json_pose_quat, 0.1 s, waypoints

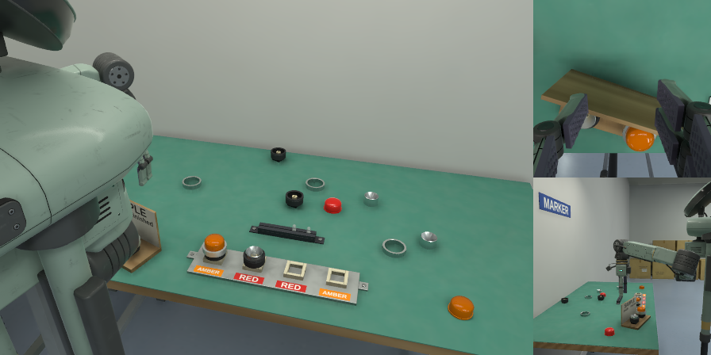R 530 225 162, 0 -1 -100, 26 -97 0, 59. Base. Camera -114 -499 716, 74 41 -52, 49 -87 1
{"arm": {"position": [0.530, 0.225, 0.162], "rotation": [0.002, 0.991, 0.131, -0.001], "gripper": 0.059}, "base": [0.000, 0.000, 0.000]}

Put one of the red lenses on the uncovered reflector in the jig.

{"arm": {"position": [0.525, 0.328, 0.170], "rotation": [0.000, 0.992, 0.124, 0.000]}}
